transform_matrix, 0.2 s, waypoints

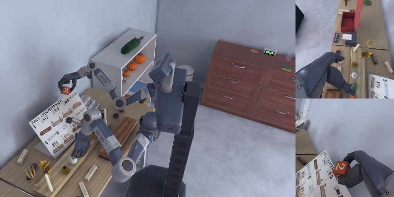R 694 -31 369, 32 36 -88, 79 41 46, 41, tips 15 17 124, 24 73 125, 6 73 125, -10 42 56, -22 42 51. L 468 347 314, 54 -36 -76, 17 -84 51, 96, tips 15 12 123, 21 -106 124, 4 -106 125, -13 -107 122, -28 -104 102. Base. Camera -21 1136 1355, 11 -77 -63, -98 -19 6
right matrix: -0.525 0.790 0.316 0.694 0.836 0.410 0.364 -0.031 0.158 0.455 -0.876 0.369; gripper: 0.041; thumb: 0.015 0.017 0.124; index: 0.024 0.073 0.125; middle: 0.006 0.073 0.125; ring: -0.010 0.042 0.056; little: -0.022 0.042 0.051
left matrix: 0.825 0.165 0.541 0.468 0.403 -0.842 -0.357 0.347 0.397 0.513 -0.761 0.314; gripper: 0.096; thumb: 0.015 0.012 0.123; index: 0.021 -0.106 0.124; middle: 0.004 -0.106 0.125; ring: -0.013 -0.107 0.122; little: -0.028 -0.104 0.102
base: 0.000 0.000 0.000

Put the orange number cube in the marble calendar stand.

right matrix: -0.525 0.790 0.316 0.694 0.837 0.410 0.363 -0.030 0.157 0.455 -0.876 0.369; gripper: 0.026; thumb: 0.017 0.035 0.121; index: 0.022 0.065 0.123; middle: 0.006 0.064 0.122
left matrix: 0.824 0.165 0.542 0.469 0.404 -0.842 -0.358 0.347 0.397 0.514 -0.761 0.314
base: 0.030 -0.008 -0.018
